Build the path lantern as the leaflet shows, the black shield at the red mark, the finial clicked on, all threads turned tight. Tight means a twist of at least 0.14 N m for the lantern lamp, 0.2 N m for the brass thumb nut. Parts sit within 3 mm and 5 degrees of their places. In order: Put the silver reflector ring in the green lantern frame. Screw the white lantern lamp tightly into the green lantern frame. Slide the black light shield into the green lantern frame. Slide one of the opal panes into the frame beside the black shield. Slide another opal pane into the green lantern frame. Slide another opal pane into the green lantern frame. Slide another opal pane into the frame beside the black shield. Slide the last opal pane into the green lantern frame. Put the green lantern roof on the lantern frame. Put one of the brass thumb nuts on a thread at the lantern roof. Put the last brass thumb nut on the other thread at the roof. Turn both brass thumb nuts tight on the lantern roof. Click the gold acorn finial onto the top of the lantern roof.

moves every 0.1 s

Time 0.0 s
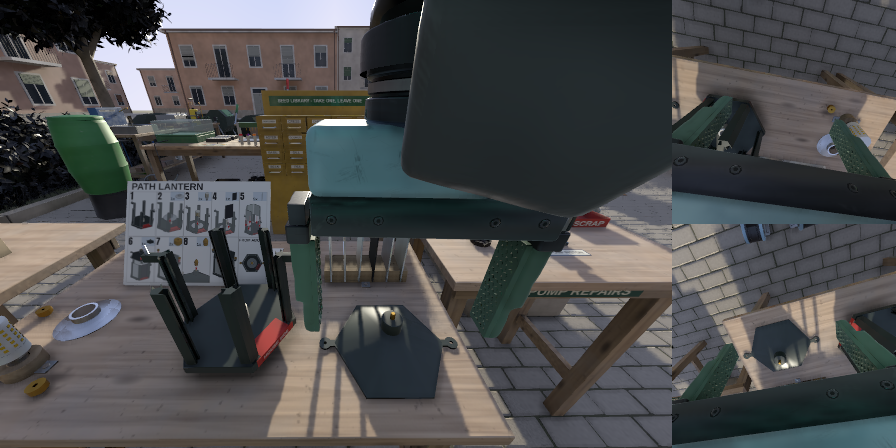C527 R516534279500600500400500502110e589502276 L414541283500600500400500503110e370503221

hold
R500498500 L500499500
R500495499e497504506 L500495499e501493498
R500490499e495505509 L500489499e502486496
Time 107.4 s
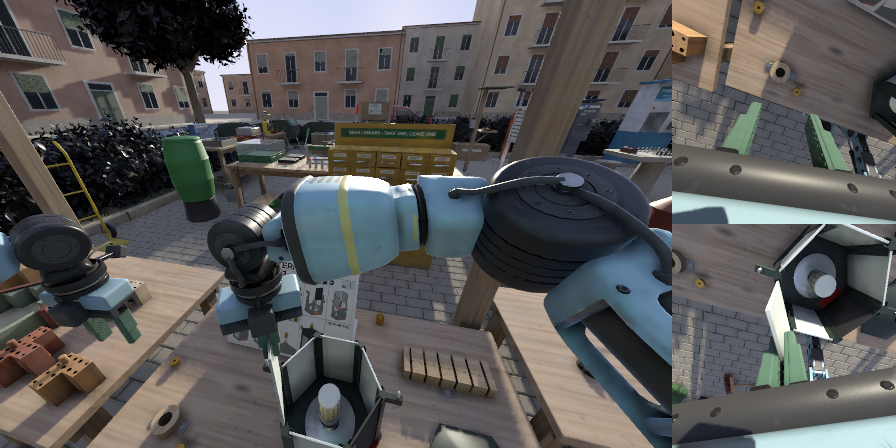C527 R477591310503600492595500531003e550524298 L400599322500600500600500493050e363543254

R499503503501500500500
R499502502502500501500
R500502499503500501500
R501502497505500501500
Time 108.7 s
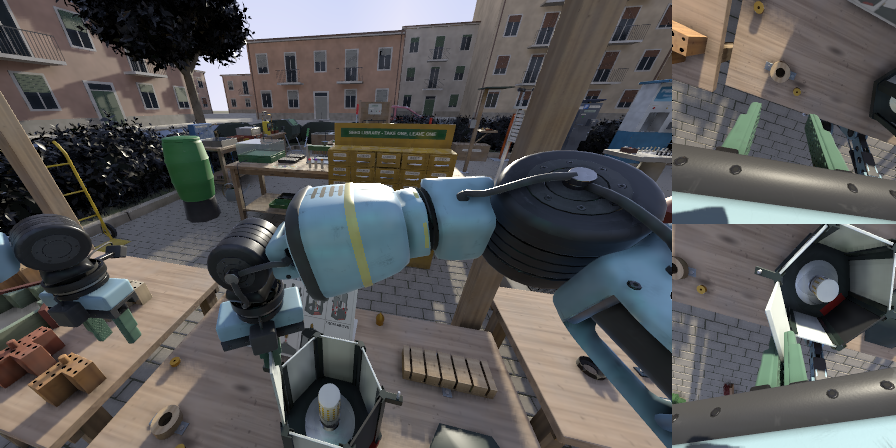C527 R478594308500600500595500531003e552523298 L400599322500600500600500493050e363543254

R500508500
R500518500
R500530500e495511503
R500537500
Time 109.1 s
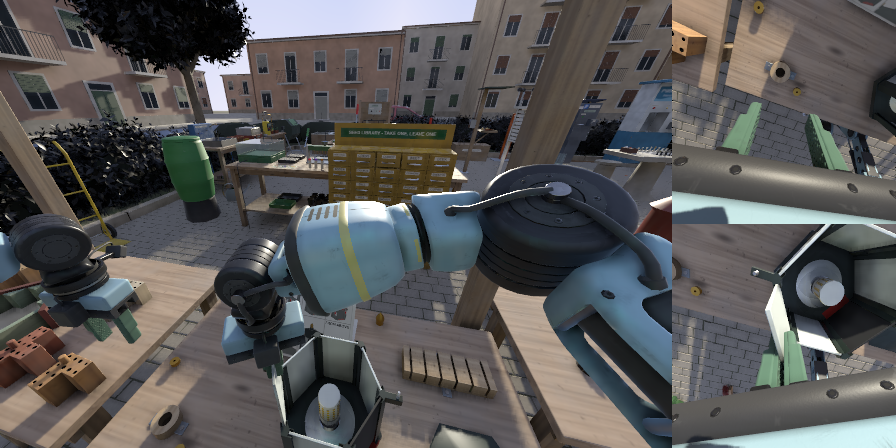C527 R478604308501600499595500531003e550526299 L400599322500600500600500493050e363543253

R500541500
R500542500
R500542500
R500541500
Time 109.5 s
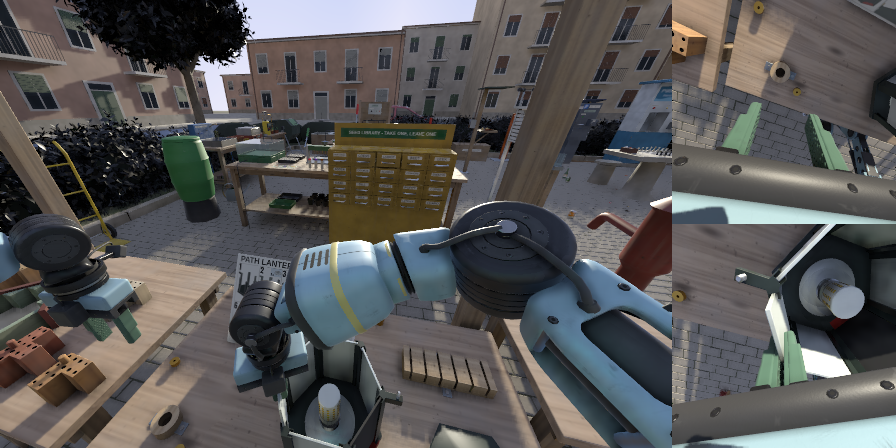C527 R478623308501600499595500531003e548536301 L400599322500600500600500493050e363543253

R500534500
R500525499
R500518500
R500513500
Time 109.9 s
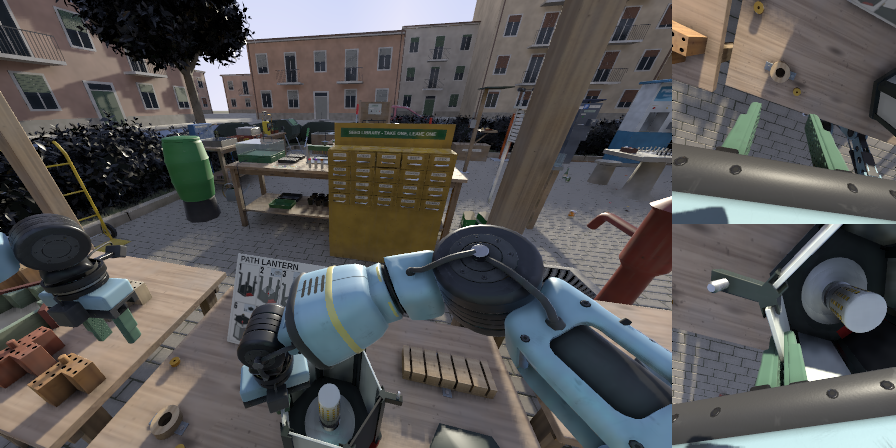C527 R478633308500600499595500530003e545543301 L400599322500600500600500493050e363543253

R500507500
R500502500
hold
hold
R500501499500500500517
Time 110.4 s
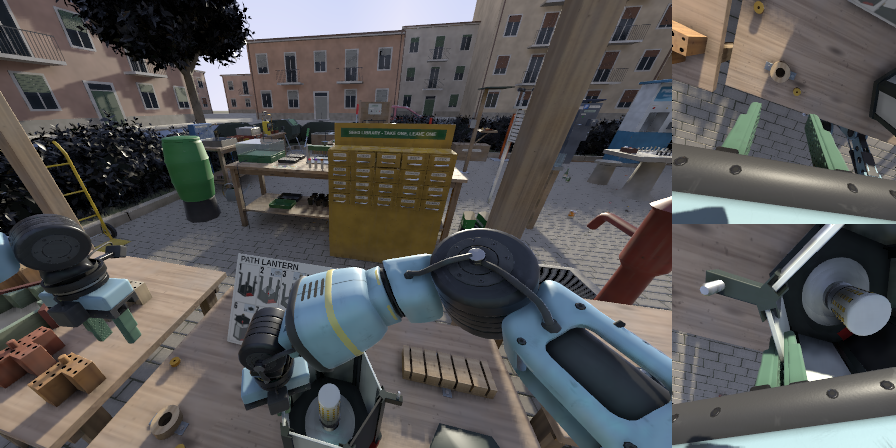C527 R478634308500600499595500530004e545544301 L400599322500600500600500493050e363543253

hold
R500500500
hold
R500495500
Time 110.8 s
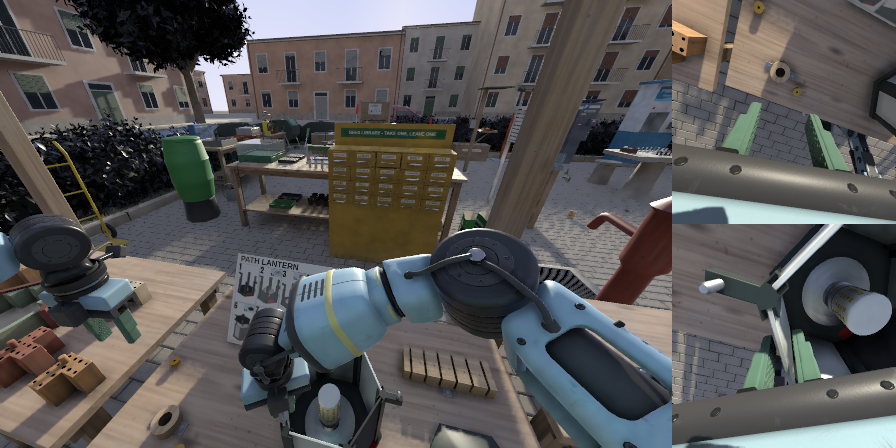C527 R478634308500600499595500531020e545544301 L400599322500600500600500493050e363543253

R500485500
R500474500
R500468501
R505467500500501500540
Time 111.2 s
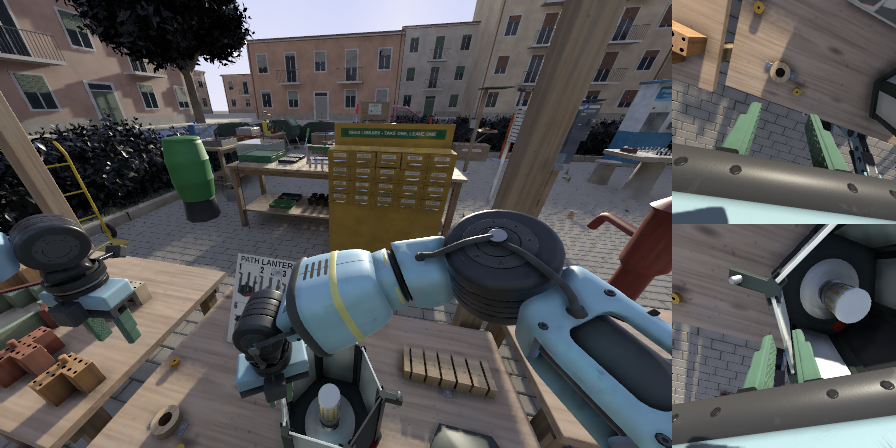C527 R478623308500600500595500530020e547539301 L400599322500600500600500493050e363543253

R517469497500503500540
R532474494500505500540e531473499
R546480491500506500531e543474498
R555484490500507500500e551478496
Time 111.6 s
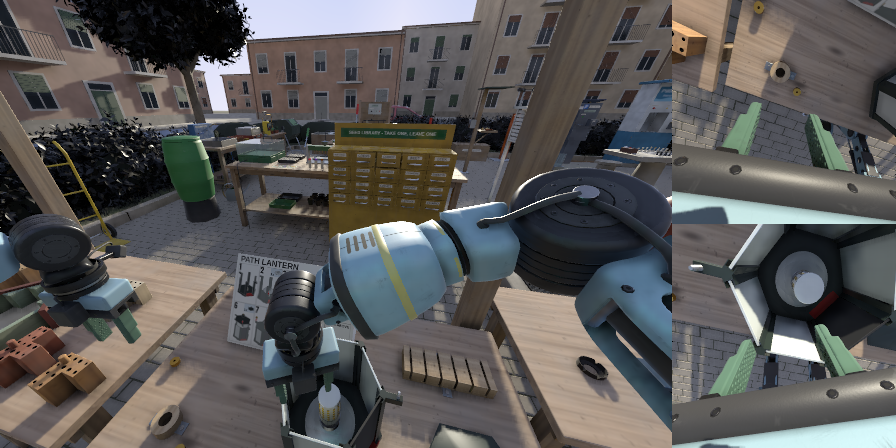C527 R494612305500600500597500523070e561527301 L400599322500600500600500493050e363543254

R559488490499507499500e554479492
R559493489499507499500
R559498489500508500500
R560504489500508500500
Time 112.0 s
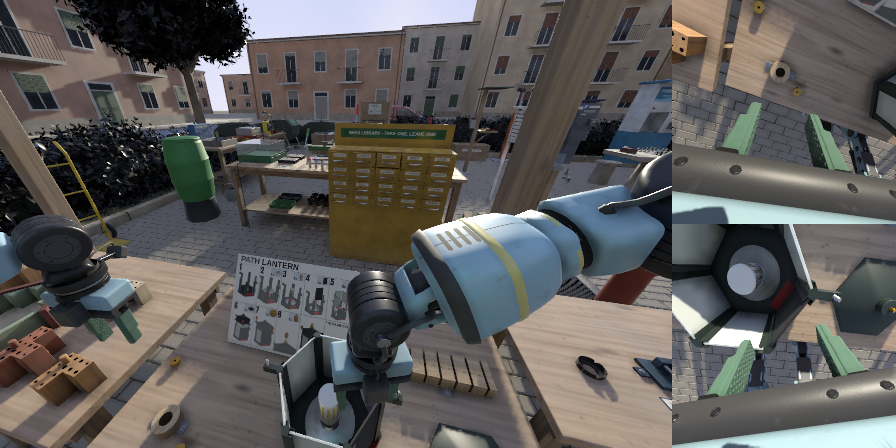C527 R520610301500600500599500512070e585521297 L400600322500600500600500493050e363543254

R559510489500508499500
R558516490499508499500e548503481
R556522490499507499500e547513481
R553526490500507499500e556534479
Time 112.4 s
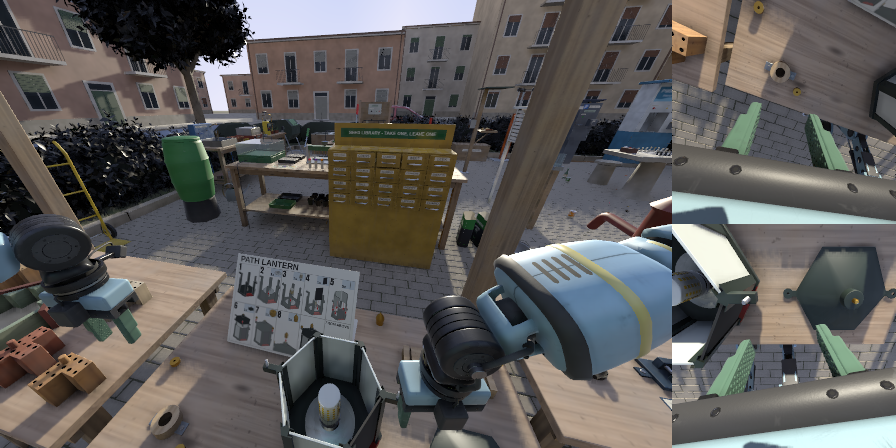C527 R544618296500600500600500500070e608523288 L400599322500600500600500493050e363543253

R551531489500507499500e560552474
R551534490500507500500e554553466
R549537490500508499500e546547462
R546537491500508499500e537541460
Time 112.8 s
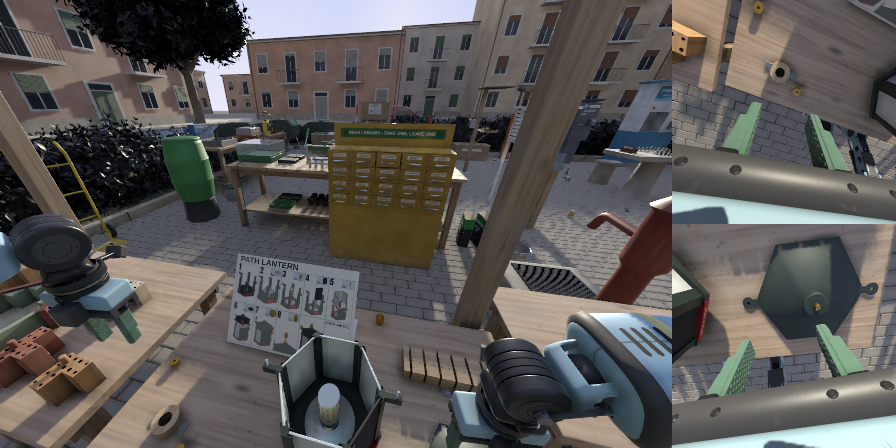C527 R566633292500600500599500489070e631545274 L400599322500600500600500493050e363543254

R541539492500507499500e528534463
R533538493500506499500e518526472
R520530496500505500500e508518485
R509521498500503500500
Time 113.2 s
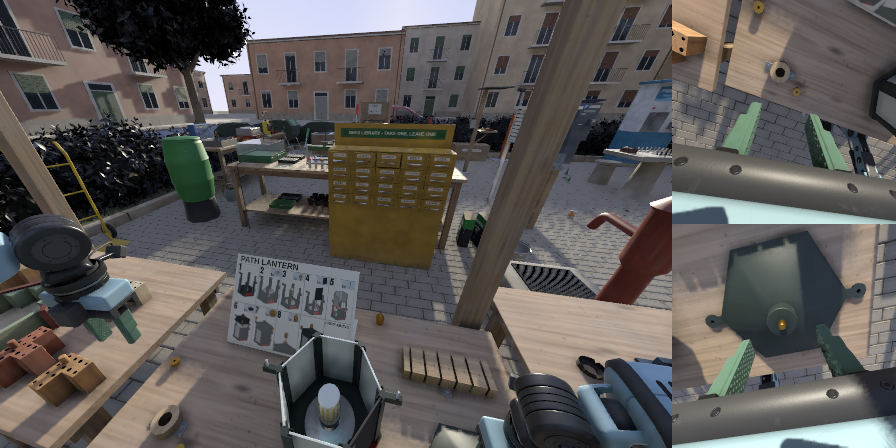C527 R578647289500600499598500480070e640557262 L400599322500600500600500493050e363543253

R503510500
hold
hold
R496507502501501500492
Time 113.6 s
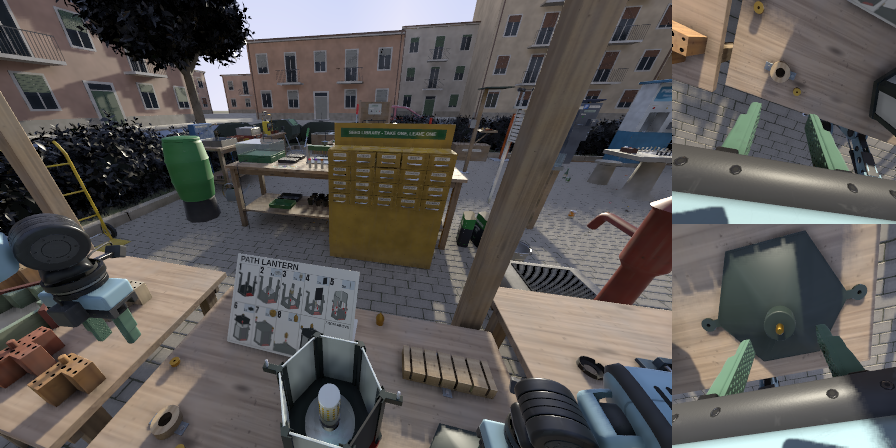C527 R578649290500600500598500480070e640558262 L400599322500600500600500493050e363543253

R494515504
R496521503
R499524501
R500522499
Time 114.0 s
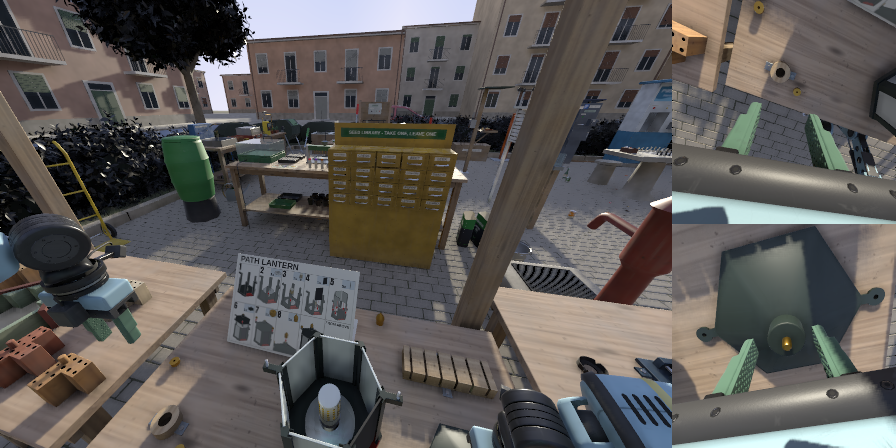C527 R577658290500600500598500479062e637562265 L400599322500600500600500493050e363543253

R500517499
R500509500
hold
R500500500
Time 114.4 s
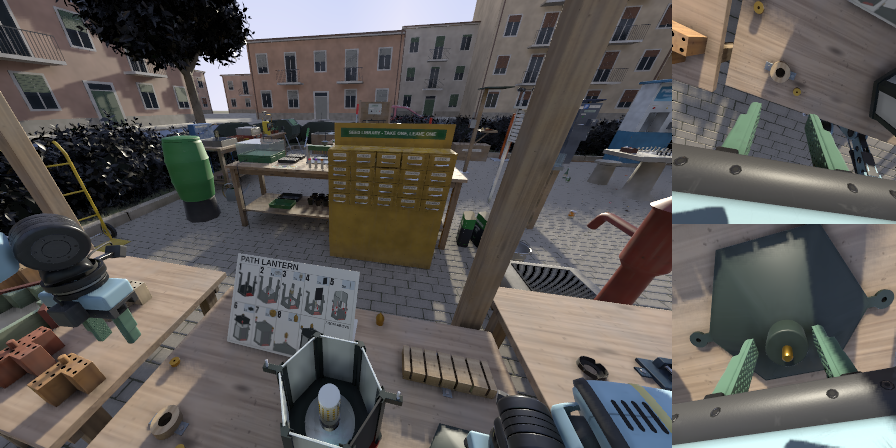C527 R577662290500600500598500479062e636565267 L400599322500600500600500493050e363543253

R500500499500500500460
R500500500500500500460
R500500500500500500460
R499500500500500500460
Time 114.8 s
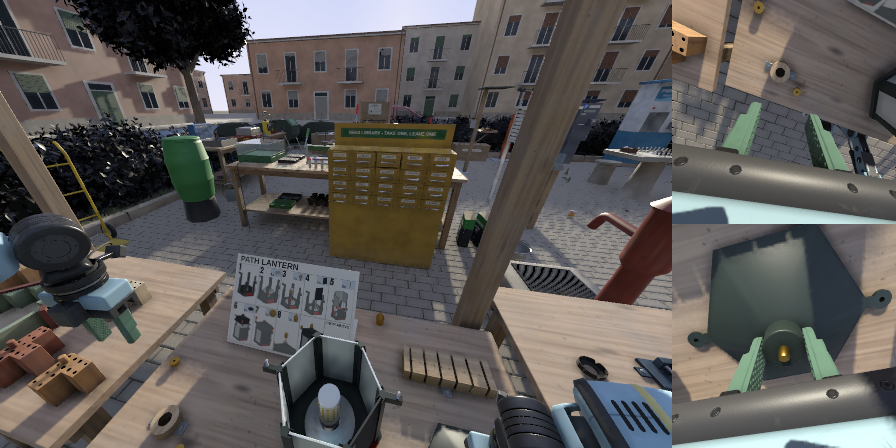C527 R577662290500600500598500479041e636565266 L400599322500600500600500493050e363543253

R499500500500500500490
R500500500500500500490
R500500500500500500490
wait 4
R500489500e502491499
R500476500
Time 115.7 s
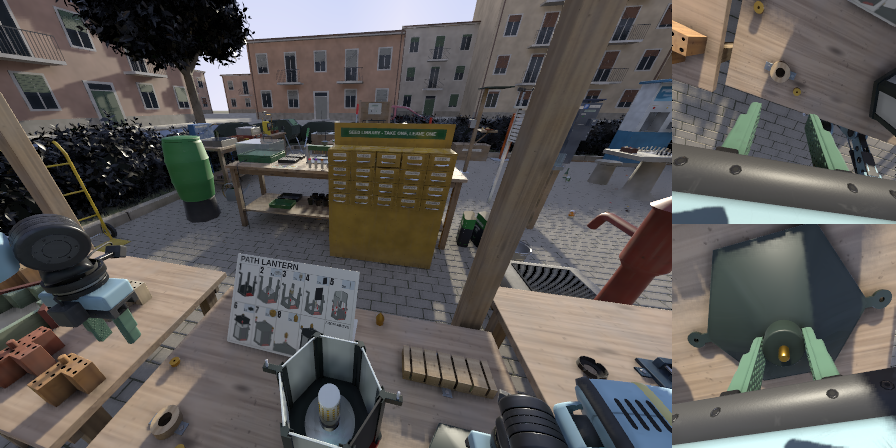C527 R577659290500600500598500479041e636564266 L400599322500600500600500493050e363543253

R499461502
R499451501
R500444501e510476485
R500442501e509476485
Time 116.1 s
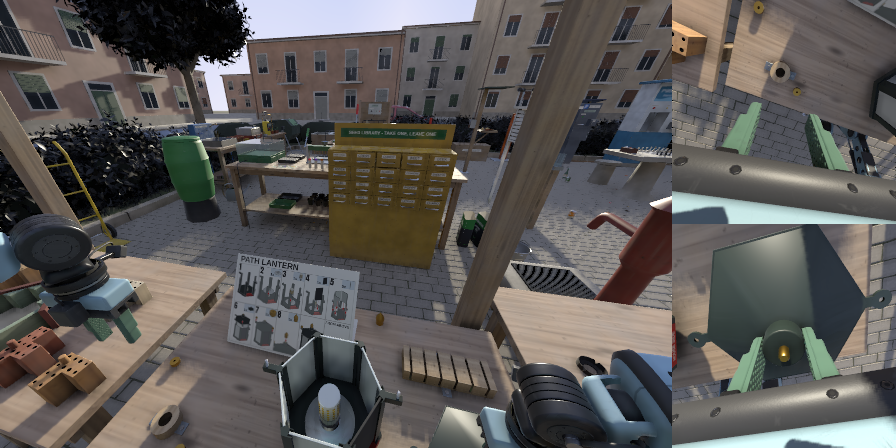C527 R577638290501600500598500479041e640555261 L400599322500600500600500493050e363543253

R499441501e508478485
R499441501e507479486
R497441501500501500500e503479491
R494442502e501480496
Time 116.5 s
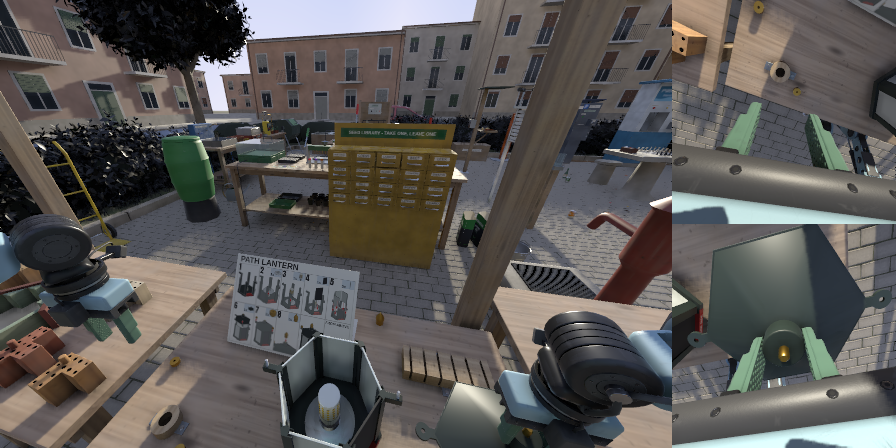C527 R576613290501600500598499479041e643546256 L400599322500600500600500493050e363543254

R488442504e496475504
R480446506e490473514
R468454509501500501500e480472526
R457468511e471473537
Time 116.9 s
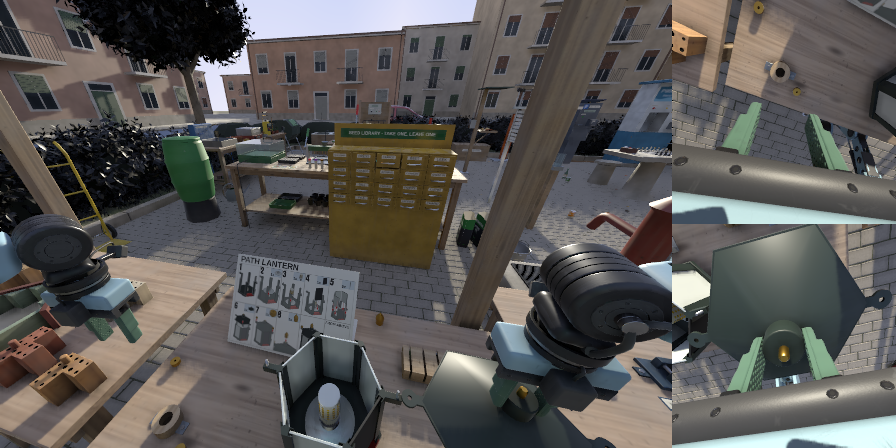C527 R565592293500600500598500479041e638535262 L400600322500600500600500493050e363543254

R449485513e462477545
R445498514e455483547
R443504514e451489545
R443506514e449493541
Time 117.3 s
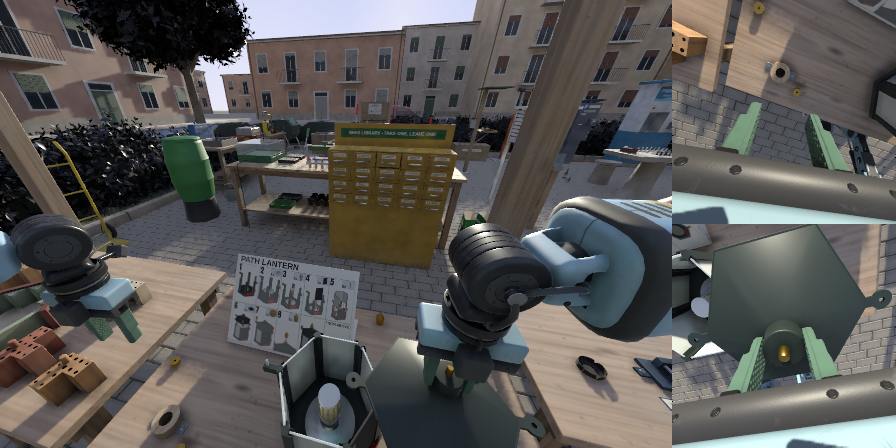C527 R542592299501600500598499478041e619527282 L400600322500600500600500493050e363543254

R444508514e448497536
R444507514e447499531
R444505514e447499525
R445508513e446505522
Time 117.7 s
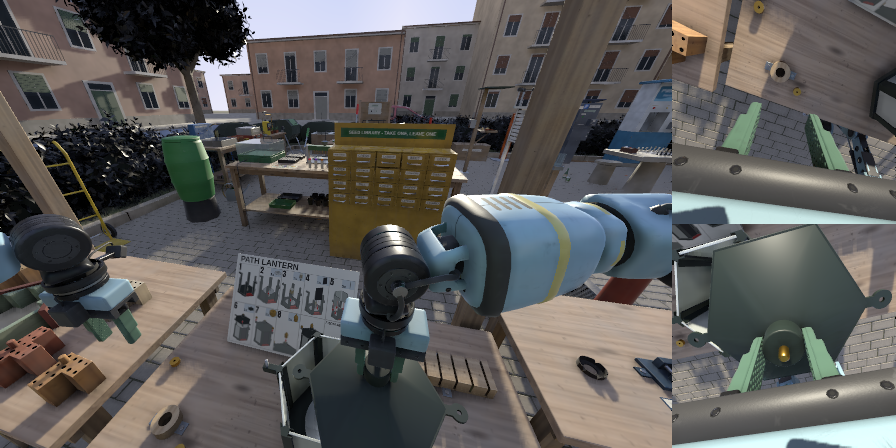C527 R518595304501600500598499478041e595526296 L400599322500600500600500493050e363543254

R448508513e449506517
R454510511e455507512
R467511508
R480511506
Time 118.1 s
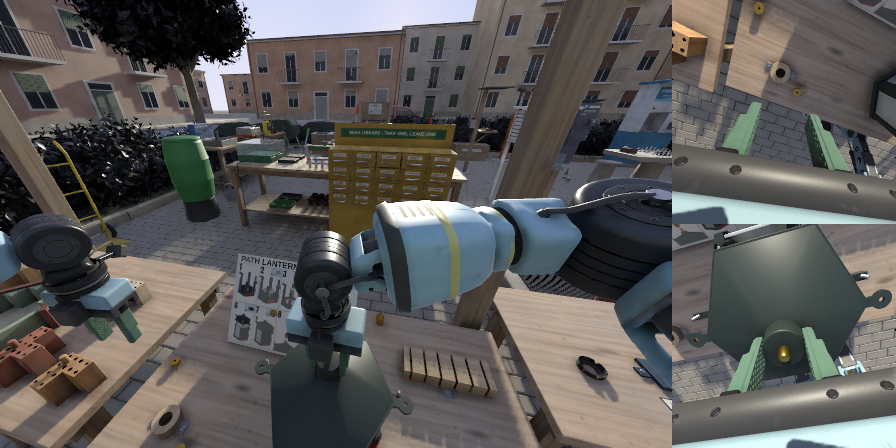C527 R500600308501600500598499478041e576529301 L400600322500600500600500493050e363543254

R492508503
hold
hold
R500498500
R500499501
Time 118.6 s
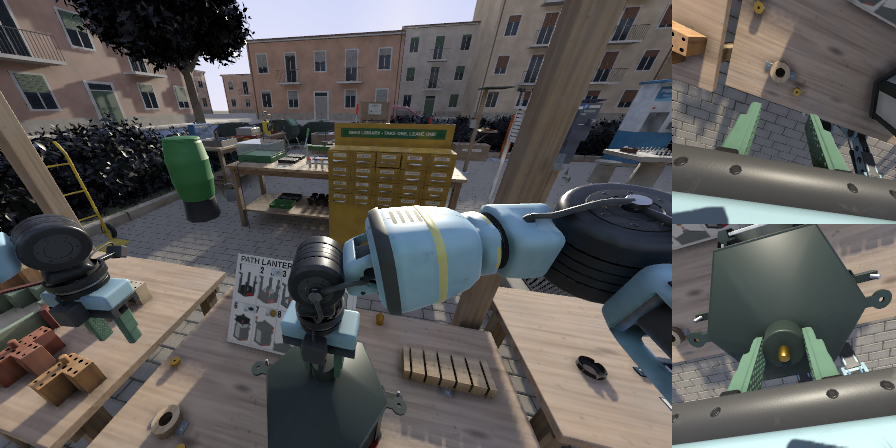C527 R499601309500600500598500478041e573531302 L400600322500600500600500493050e363543254

R502500507500499500500
R504501513500499499500
R505501515
R504501512501500499500
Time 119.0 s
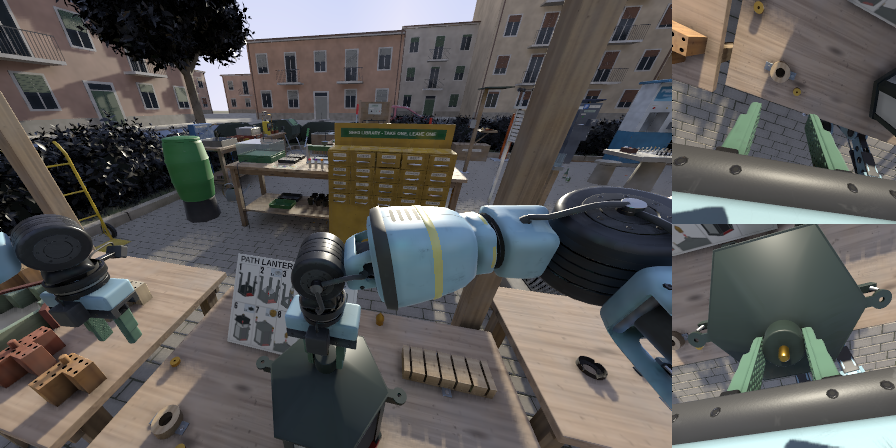C527 R500602314501600500598499479041e573532302 L400600322500600500600500493050e363543254

R502500507
hold
R500498500
hold
hold
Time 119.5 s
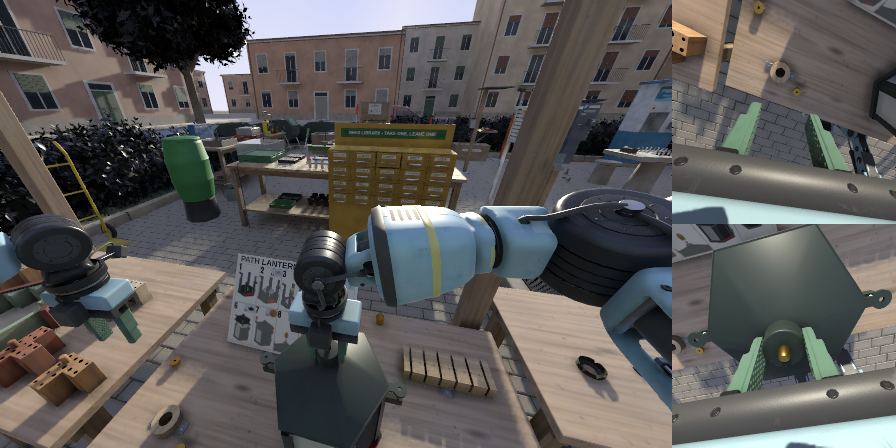C527 R500603315502600501598499479041e573533302 L400600322500600500600500493050e363543254

R500501500
R500503500
R500504499
R500504499
